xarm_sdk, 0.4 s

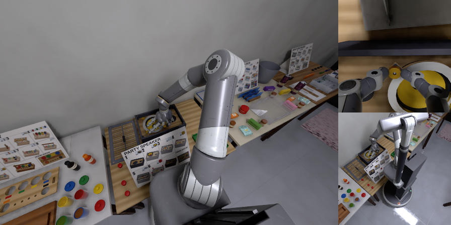R 522 -6 154, -1 0 -100, 1 100 0, 21, tips 0 -23 176, 30 125 157, 0 21 179, -30 125 157. Base. Camera 13 132 941, 61 -21 -77, -32 -95 0
arm.set_servo_cartesian([522.0, -6.3, 153.8, 179.8, -0.5, 179.5])
arm.set_gripper_position(116)
arm.move_thumb(0.0, -23.1, 176.3)
arm.move_index(30.3, 124.8, 157.0)
arm.move_middle(0.0, 21.1, 178.6)
arm.move_ring(-30.3, 125.0, 156.8)
base.move(0.0, 0.0, 0.0)

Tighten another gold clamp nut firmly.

arm.set_servo_cartesian([522.0, -6.2, 153.3, 179.8, -0.5, 179.5])
arm.set_gripper_position(13)
arm.move_thumb(0.0, 8.4, 159.9)
arm.move_index(30.3, 115.0, 165.7)
arm.move_middle(0.0, -25.5, 150.6)
arm.move_ring(-30.3, 115.7, 164.4)
base.move(0.1, 0.0, 0.0)
